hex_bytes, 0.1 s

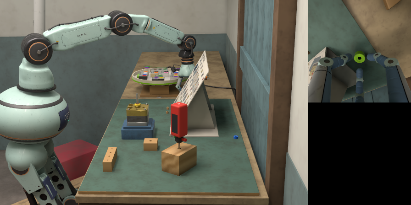R 156 641 2215, 5 100 -4, 94 -3 34, 43, tips 0 -29 146, 25 15 147, -25 15 146. Base. Camera 693, -1 29 96, 100 2 0

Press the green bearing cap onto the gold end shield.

8067F683C800800800B2C800800800800800800800800800800800800
